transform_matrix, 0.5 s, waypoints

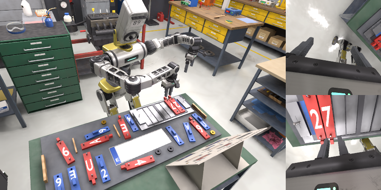R 383 105 107, 1 0 -100, -17 -99 0, 25. L 319 399 184, 0 0 -100, 24 -97 0, 110. Base. Camera 930 -695 860, -54 55 -63, 67 74 7
right matrix: 0.985 -0.172 0.010 0.383 -0.172 -0.985 0.003 0.105 0.009 -0.005 -1.000 0.107; gripper: 0.025
left matrix: 0.970 0.244 -0.001 0.319 0.244 -0.970 -0.004 0.399 -0.002 0.003 -1.000 0.184; gripper: 0.110
base: 0.000 0.000 0.000

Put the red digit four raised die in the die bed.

right matrix: 0.967 0.255 0.007 0.444 0.255 -0.967 0.001 -0.066 0.007 0.001 -1.000 0.109
left matrix: 0.970 0.244 -0.001 0.319 0.244 -0.970 -0.003 0.399 -0.002 0.002 -1.000 0.184
